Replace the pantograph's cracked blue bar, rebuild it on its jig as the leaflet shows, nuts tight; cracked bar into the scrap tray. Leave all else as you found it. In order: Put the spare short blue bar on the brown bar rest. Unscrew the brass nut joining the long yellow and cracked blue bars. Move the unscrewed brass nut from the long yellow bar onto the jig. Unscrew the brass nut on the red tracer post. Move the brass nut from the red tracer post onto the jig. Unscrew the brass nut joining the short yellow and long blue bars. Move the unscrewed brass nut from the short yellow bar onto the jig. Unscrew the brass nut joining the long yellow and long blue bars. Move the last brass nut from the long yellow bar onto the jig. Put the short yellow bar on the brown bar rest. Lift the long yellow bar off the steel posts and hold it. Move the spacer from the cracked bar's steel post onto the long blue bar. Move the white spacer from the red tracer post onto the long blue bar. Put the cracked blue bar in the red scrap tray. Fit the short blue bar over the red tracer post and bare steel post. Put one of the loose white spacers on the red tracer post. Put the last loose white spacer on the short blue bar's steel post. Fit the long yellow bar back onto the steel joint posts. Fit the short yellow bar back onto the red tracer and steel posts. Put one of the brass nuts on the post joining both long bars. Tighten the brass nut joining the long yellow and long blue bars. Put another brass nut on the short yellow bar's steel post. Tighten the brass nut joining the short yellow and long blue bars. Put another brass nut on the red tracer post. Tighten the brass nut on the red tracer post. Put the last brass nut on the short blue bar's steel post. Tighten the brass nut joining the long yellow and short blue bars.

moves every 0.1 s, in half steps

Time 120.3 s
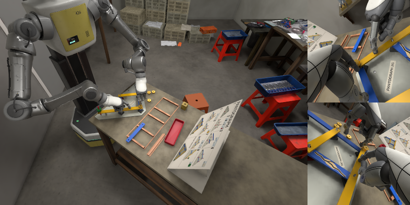C549 R452693401505600501599495516000t527586602i530619631m505544570r489541564e341654369 L482690424500600500483500599036t512487634i516415636m506453580r489457571e479660534

L479500476i501498500
L488500473i501496500
L502500475i500494500
L513500479i500494500
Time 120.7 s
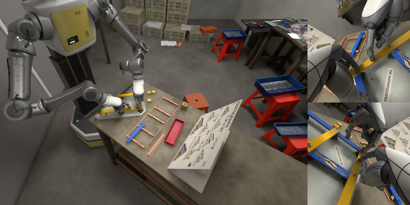C549 R451693401505600501599495516000t527586602i531619630m505544570r489541564e341655369 L479690418500600500484500599036t513487634i518416636m506453580r489457571e478661528

Ri499486505 L524498485i499494500
L532498492i498494500
L534500505i498497499
L528500516i498500499
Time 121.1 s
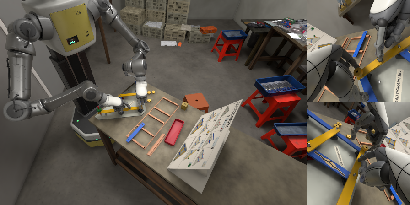C549 R452693401505600501599495516000t527586602i532619631m505544570r489541564e341654369 L484690416500600500484500599040t513487634i517407636m506453580r489457571e480659527

L520500523i499502499
L510498527i499504500
L497498527i500505500
L487500525i500505501
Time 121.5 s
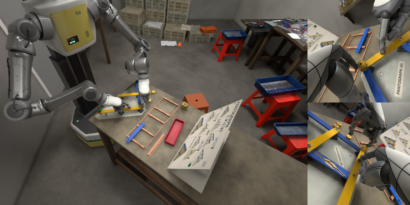C549 R452693401505600501599495516000t527586602i531618631m505544570r489541564e341654369 L487690421500600500484500599040t512487634i515407635m506453580r489457571e481658532

L477500518i501506501
L470500509i502506501
Ri498488503 L467502497
Ri499488503 L471502486i502500500
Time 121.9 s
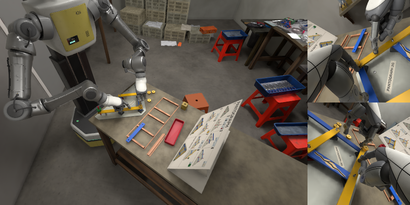C549 R452693401505600501599495516000t527586602i531618632m505544570r489541564e341655370 L482689423500600500483500599036t512487634i516415636m506453580r489457571e479660533

L478500478i501498500
L488500473i501496500
L503500473i501494500
L514500477i500493500
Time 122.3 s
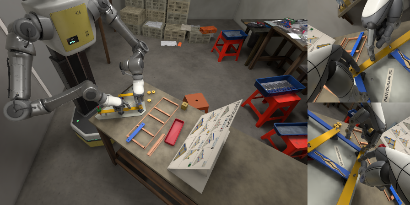C549 R451693401505600501599495516000t527586602i531619631m505544570r489541564e341655370 L479690418500600500484500599036t513487634i518416635m506453580r489457571e478661528

L525500477i499493500
L532500479i498494500
L523500489i498497500
Li499500500
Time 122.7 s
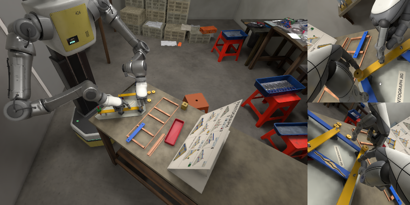C549 R452693401505600501599495516000t527586602i531619631m505544570r489541564e341654369 L484690414500600500484500599039t513487634i517409635m506453580r489457571e480659524

Li500502500
Li500503500
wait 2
L500500500
hold
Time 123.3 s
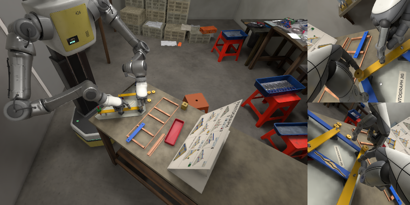C549 R452693401505600501599495516000t527586602i531619631m505544570r489541564e341655369 L484690414500600500484500599038t512487634i516411636m506453580r489457571e480659524

hold
hold
L509500516
L518500529
Ri498487504 L516500533
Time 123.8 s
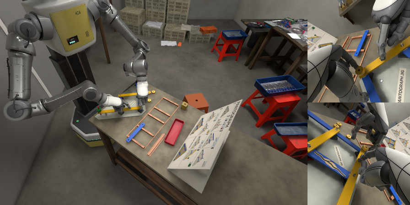C549 R452693401505600501599495516000t527586602i531619631m505544570r489541564e341655369 L486690417500600500484500599040t512487634i516409635m506453580r489457571e480658527

L509500530
L497500527i500504500
L486500523i501505500
L477498518i501505500
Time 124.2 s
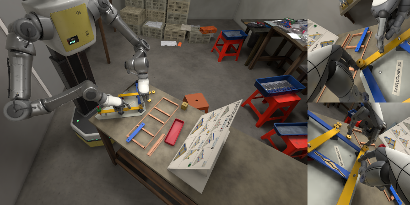C549 R452693401505600501599495516000t527586602i531618631m505544570r489541564e341654369 L486690422500600500483500599039t512487634i515410635m506453580r489457571e480659533

L470500509i502504500
L468500495
L469500485i502498500
L478500478i501496500
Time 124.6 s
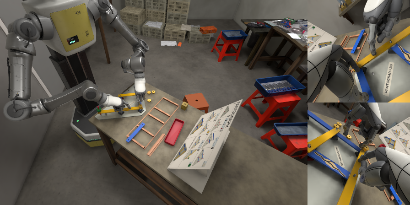C549 R452693401505600501599495516000t527586602i530618631m505544570r489541564e341655369 L480690422500600500483500599035t512487634i517417635m506453580r489457571e478661532

L488500473i501494500
Ri499488504 L503500473i500494500
L514500477i499494500
L522500486
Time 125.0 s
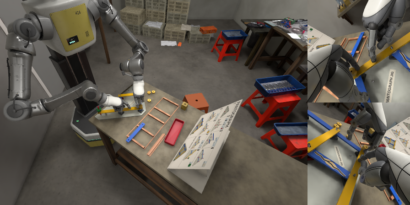C549 R451693401505600501599495516000t527586602i531619631m505544570r489541564e341654369 L479690417500600500484500599038t513487634i518412635m506453580r489457571e478660527

Ri499487504 L529498495
L530500506i499501501
L527500515
L520498522i499504501
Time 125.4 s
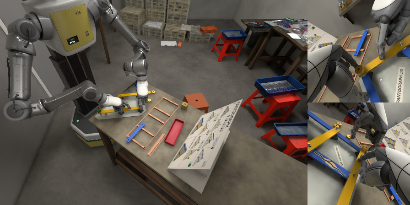C549 R451693401505600501599495516000t527586602i531619631m505544570r489541564e341654369 L486690417500600500484500599041t512487634i516406636m506453580r489457571e480659528

L510500527i500505500
L497500527i500505500
L486500523
L476500515i501503500
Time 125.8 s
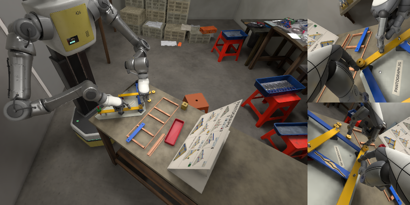C549 R452693401505600501599495516000t527586602i531618631m505544570r489541564e341654369 L486690422500600500484500599038t512487634i515413636m506453580r489457571e480659533

L470500509
L469500498
L473500487i501497500
Ri499488503 L480500477i501495500
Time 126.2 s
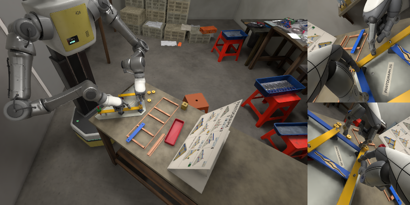C549 R452693401505600501599495516000t527586602i531618631m505544570r489541564e341655370 L480690423500600500484500599036t513487634i516416636m506453580r489457571e478661532

L488500473
L503500473i500493499
L515498475i499495499
L525498477
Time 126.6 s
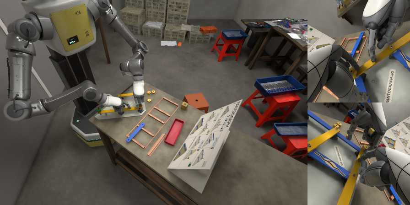C549 R451693401505600501599495516000t527586602i531619631m505544570r489541564e341655369 L480690417500600500484500599039t513487634i518409635m506453580r489457571e478661527

L528498480i498500500
L518498489
Li500502501
Ri498488504 L500498500i500502500
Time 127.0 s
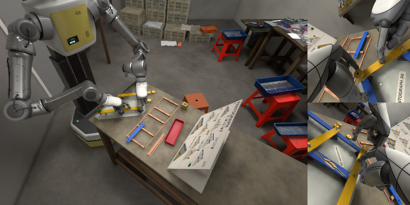C549 R452693401505600501599495516000t527586602i531619631m505544570r489541564e341655369 L484690414500600500484500599039t512487634i516410635m506453580r489457571e479659524

hold
L500500500i500501500
L502500494t500497500i500504500
Ri499487504 L503498486i500506500
L502496482
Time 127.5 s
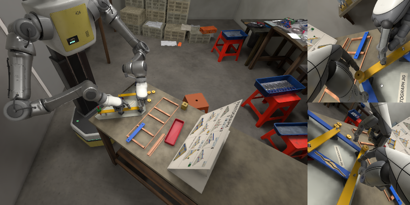C549 R451693401505600501599495516000t527586602i531619631m505544570r489541564e341654369 L484690412500600500484500599035t513485634i516414635m506453580r489457571e479658523

L502496482i500505500
Lt500499500i500504500
Lt500498500i500504500
Lt500497500i500504500
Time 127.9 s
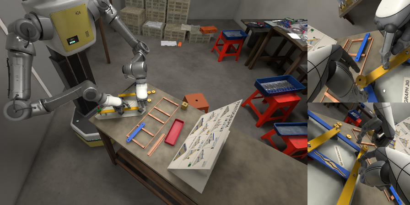C549 R452693401505600501599495516000t527586602i531619631m505544570r489541564e341654369 L484689410500600500484500599031t513483634i516419635m506453580r489457571e479658520

Lt500497500i500504500
Lt500496500i500504500
Lt501496500i500504500
Lt501496500i500504500m500500501
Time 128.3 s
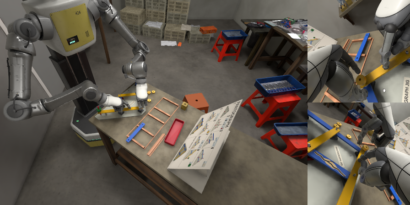C549 R451693401505600501599495516000t527586602i531619631m505544570r489541564e341654369 L485689410500600500484500599025t514479634i516423635m507453580r489457571e479658520

Lt501496500i500504500
Lt501496500i500504500
Li500504500
Lt501497500i500504500
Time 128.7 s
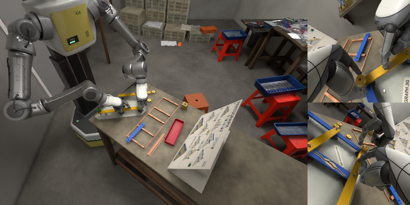C549 R452693401505600501599495516000t527586602i531619631m505544570r489541564e341654369 L485689410500600500484500599018t514475634i517428635m507453580r489457571e479658520

Lt501497500i500504500
Lt501497500i500504500
Lt500497500i500505500
Lt501497501i499500500
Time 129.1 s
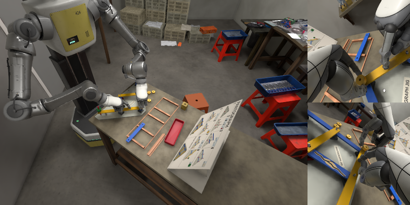C549 R452693401505600501599495516000t527586602i531619631m505544570r489541564e341654369 L485689410500600500484500599013t515471634i517431636m507453580r489457571e479658520

Lt501497501
Lt501496500
Lt500498499i501505499
Ri498487505 Lt500494498i501510498m500500497r500499498
